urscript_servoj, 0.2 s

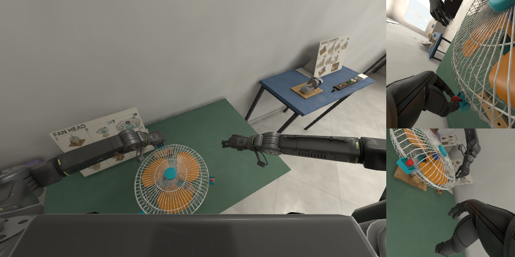R joints 79 66 -121 117 49 -11 -8, 423 -190 212, 32 2 -95, 24 97 10, 61, tips 13 3 105, 20 76 106, 6 76 105, -8 34 55, -18 33 50. L joints 34 58 -67 113 -139 37 170, 459 177 192, 30 13 -94, -44 90 -1, 3, tips 14 -28 104, 13 -49 105, 5 -38 53, -8 -36 47, -18 -35 42. Torso joints 869. Base. Head 0 54. Camera 126 0 789, 58 0 -81, 0 -100 0
servoj([1.3830, 1.1507, -2.1203, 2.0348, 0.8589, -0.1903, -0.1386]) # right
rq_move(62) # right
set_thumb([0.013, 0.003, 0.105]) # right
set_index([0.020, 0.076, 0.106]) # right
set_middle([0.006, 0.076, 0.105]) # right
set_ring([-0.008, 0.034, 0.055]) # right
set_little([-0.018, 0.033, 0.050]) # right
servoj([0.5980, 1.0081, -1.1636, 1.9684, -2.4260, 0.6510, 2.9699]) # left
rq_move(245) # left
set_thumb([0.014, -0.028, 0.104]) # left
set_index([0.013, -0.049, 0.105]) # left
set_middle([0.005, -0.038, 0.053]) # left
set_ring([-0.008, -0.036, 0.047]) # left
set_little([-0.018, -0.035, 0.042]) # left
set_torso([0.869])
set_base([0.000, 0.000, 0.0000])
set_head([0.0013, 0.9486])

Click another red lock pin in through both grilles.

servoj([1.3817, 1.1486, -2.1203, 2.0317, 0.8591, -0.1888, -0.1384]) # right
rq_move(61) # right
set_index([0.020, 0.076, 0.105]) # right
servoj([0.5600, 0.9921, -1.1327, 1.9515, -2.4320, 0.6495, 2.9475]) # left
rq_move(255) # left
set_thumb([0.016, -0.039, 0.100]) # left
set_index([0.015, -0.038, 0.101]) # left
set_middle([0.005, -0.037, 0.054]) # left
set_ring([-0.009, -0.036, 0.046]) # left
set_base([0.000, 0.000, -0.0003])
set_head([0.0042, 0.9501])
